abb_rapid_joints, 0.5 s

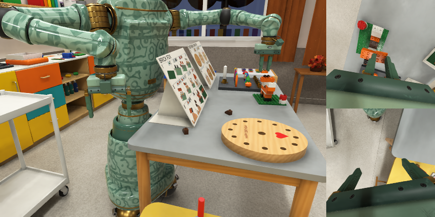R joints 111 91 -118 132 -129 92 -123, 334 -388 851, -1 0 -100, 68 74 0, 110. L joints 108 52 -107 77 -111 96 -60, 570 383 906, -1 -1 -100, -82 -58 1, 24. Torso joints 264. Base. Camera 896 -775 1110, -61 71 -35, 76 65 -1
T_ROB_R: MoveAbsJ [110.9,91.1,-118.2,131.7,-129.3,91.8,-122.7], vmax, fine, tool0;
T_ROB_R: g_MoveTo 110.0;
T_ROB_L: MoveAbsJ [108.4,52.3,-107.4,77.3,-111.5,96.1,-60.2], vmax, fine, tool0;
T_ROB_L: g_MoveTo 24.4;
Set_torso [263.7];
Set_base [0.0,0.0,0.0];

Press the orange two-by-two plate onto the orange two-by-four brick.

T_ROB_L: MoveAbsJ [106.5,51.6,-108.1,68.9,-110.1,94.3,-72.3], vmax, fine, tool0;
T_ROB_L: g_MoveTo 0.0;
Set_base [-0.1,0.2,0.0];
